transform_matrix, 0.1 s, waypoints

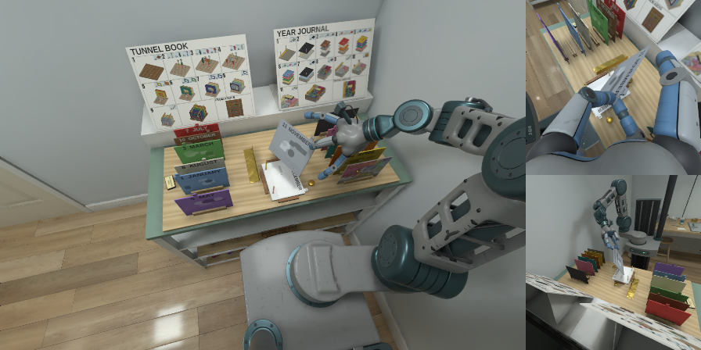R 399 -83 230, 39 60 -70, 37 -80 -47, 0, tips 0 -7 156, 97 0 155, 0 8 156, -97 0 156. Base. Head -10 58. Camera 7 151 742, 52 -9 -85, -17 -99 0
matrix: 0.841 0.375 0.391 0.399 0.079 -0.799 0.596 -0.083 0.536 -0.469 -0.702 0.230; gripper: 0.000; thumb: 0.000 -0.007 0.156; index: 0.097 0.000 0.155; middle: 0.000 0.008 0.156; ring: -0.097 0.000 0.156
base: 0.000 0.000 0.000
head: -0.173 1.013

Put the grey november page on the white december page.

matrix: 0.873 0.294 0.390 0.390 -0.074 -0.710 0.700 -0.080 0.482 -0.640 -0.598 0.211; thumb: 0.000 0.014 0.141; middle: 0.000 -0.024 0.131
base: 0.000 0.000 -0.001
head: -0.177 1.008
